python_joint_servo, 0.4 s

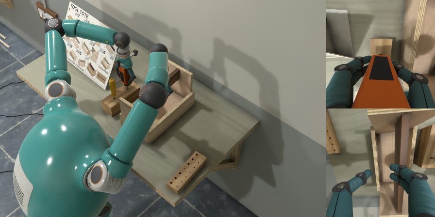R joints 156 22 -118 73 -33 74 132, 467 96 223, 0 -1 -100, -30 95 -1, 40, tips 0 -29 145, 12 28 147, -12 28 147. L joints 131 99 -104 121 -73 82 -32, 410 331 142, -1 -1 -100, 24 -97 0, 35, tips 0 26 144, 12 -26 146, -12 -26 146. Torso joints 415. Base. Camera -136 -1044 1605, 31 58 -76, 86 -50 -3
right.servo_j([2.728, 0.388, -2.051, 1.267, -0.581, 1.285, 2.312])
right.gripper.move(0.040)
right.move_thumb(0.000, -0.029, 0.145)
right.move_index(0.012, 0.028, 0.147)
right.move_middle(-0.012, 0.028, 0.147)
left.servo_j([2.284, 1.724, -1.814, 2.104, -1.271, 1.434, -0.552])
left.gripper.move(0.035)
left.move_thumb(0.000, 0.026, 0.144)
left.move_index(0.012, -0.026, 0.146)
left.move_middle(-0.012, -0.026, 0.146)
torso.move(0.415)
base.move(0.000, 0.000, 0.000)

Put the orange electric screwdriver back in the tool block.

right.servo_j([2.728, 0.388, -2.051, 1.268, -0.581, 1.284, 2.312])
right.move_middle(-0.012, 0.027, 0.147)
left.servo_j([2.283, 1.725, -1.813, 2.106, -1.272, 1.434, -0.550])
left.gripper.move(0.030)
left.move_thumb(0.000, 0.028, 0.144)
left.move_index(0.012, -0.027, 0.146)
left.move_middle(-0.012, -0.027, 0.146)
